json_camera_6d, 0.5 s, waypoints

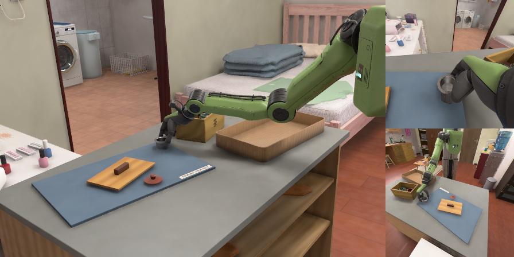R -111 47 1517, -40 90 16, -35 -31 89, 31, tips 15 14 124, 15 77 126, 6 43 74, -10 41 66. Base. Camera 608, -5 -94 -35
{"arm": {"position": [-0.111, 0.047, 1.517], "rotation": [-0.849, -0.298, -0.436, -0.346, -0.310, 0.886], "gripper": 0.031, "thumb": [0.015, 0.014, 0.124], "index": [0.015, 0.077, 0.126], "middle": [0.006, 0.043, 0.074], "ring": [-0.010, 0.041, 0.066]}, "base": [0.000, 0.000, 0.000]}

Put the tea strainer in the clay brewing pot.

{"arm": {"position": [-0.110, 0.047, 1.517], "rotation": [-0.849, -0.298, -0.436, -0.346, -0.310, 0.886], "gripper": 0.013, "thumb": [0.016, 0.027, 0.123], "index": [0.016, 0.063, 0.123], "middle": [0.006, 0.043, 0.071], "ring": [-0.010, 0.041, 0.063]}, "base": [0.000, 0.000, 0.000]}
